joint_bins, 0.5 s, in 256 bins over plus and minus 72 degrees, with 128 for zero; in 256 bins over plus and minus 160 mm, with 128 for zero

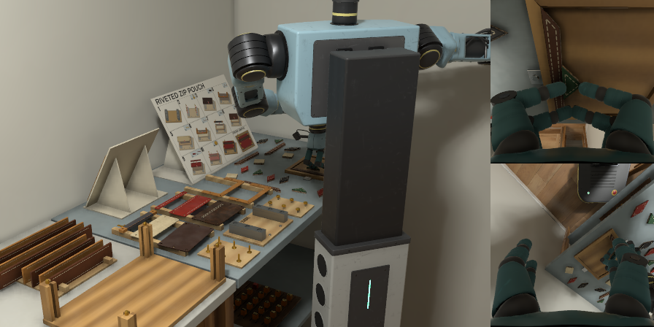R joints 29 86 -42 143 78 -86 -34, 304 -276 195, 0 0 -100, 0 100 0, 112, tips 19 -66 131, 19 66 131, -19 66 131, -19 -66 131. L joints 53 -9 -86 58 -122 77 20, 395 -118 18, -7 -6 -100, 66 -76 0, 14, tips 19 15 109, 19 -15 108, -19 -6 107, -19 6 108. Torso joints 842. Base. Camera -1285 683 739, 89 -29 -35, -31 -95 0

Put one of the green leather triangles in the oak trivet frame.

128 128 128 128 128 128 128 255 128 128 128 128 128 128 128 128 128 128 128 128 127 128 127 126 127 126 128 0 128 128 128 128 128 128 128 128 128 128 128 128 128 128 128 128
